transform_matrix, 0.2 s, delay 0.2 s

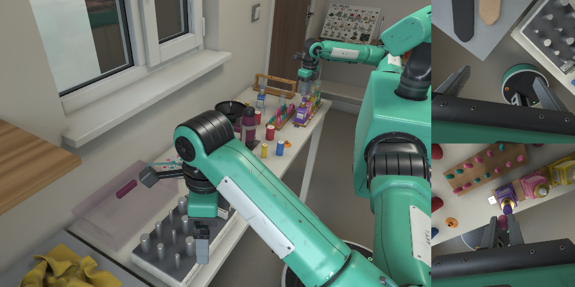R 363 -469 163, 0 2 -100, -41 -91 -2, 17. L 420 555 315, 1 2 -100, 35 -94 -1, 110. Base. Camera 253 912 783, 31 -77 -56, -93 -37 0
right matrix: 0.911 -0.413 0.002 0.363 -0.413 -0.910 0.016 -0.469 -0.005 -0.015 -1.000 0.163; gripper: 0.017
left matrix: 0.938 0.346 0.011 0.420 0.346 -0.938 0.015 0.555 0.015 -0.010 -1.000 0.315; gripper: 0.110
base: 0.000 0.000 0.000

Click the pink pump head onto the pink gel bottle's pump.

right matrix: 0.971 -0.238 0.000 0.353 -0.238 -0.971 0.014 -0.544 -0.004 -0.014 -1.000 0.161; gripper: 0.000
left matrix: 0.938 0.346 0.011 0.420 0.346 -0.938 0.014 0.554 0.016 -0.010 -1.000 0.315
